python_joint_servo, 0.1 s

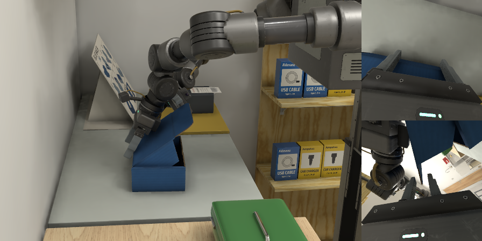R joints 57 37 -94 90 6 44 1, 487 -25 1049, -10 99 9, -54 2 -84, 30. L joints 88 0 -115 73 -57 -22 -18, 645 23 948, 47 -2 -88, -4 -100 0, 100. Torso joints 847. Camera 644 1407 1515, -10 -94 -33, -99 10 1
right.servo_j([0.999, 0.640, -1.646, 1.573, 0.107, 0.767, 0.015])
right.gripper.move(0.030)
left.servo_j([1.528, -0.006, -2.009, 1.278, -0.990, -0.383, -0.318])
left.gripper.move(0.100)
torso.move(0.847)

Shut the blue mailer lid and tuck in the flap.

right.servo_j([0.999, 0.641, -1.646, 1.572, 0.106, 0.769, 0.016])
right.gripper.move(0.000)
left.servo_j([1.527, -0.005, -2.010, 1.281, -0.987, -0.388, -0.318])
